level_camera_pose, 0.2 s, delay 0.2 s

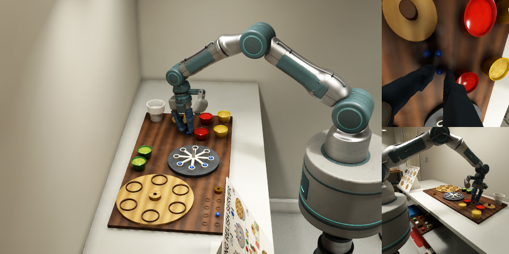R -8 1121 1776, 19 98 -8, 90 -21 -39, 24. Base. Camera 2026, 0 53 85, 100 0 0
R498780694519598492590479461024 B500500500

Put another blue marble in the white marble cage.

R498785694519598492590480461024
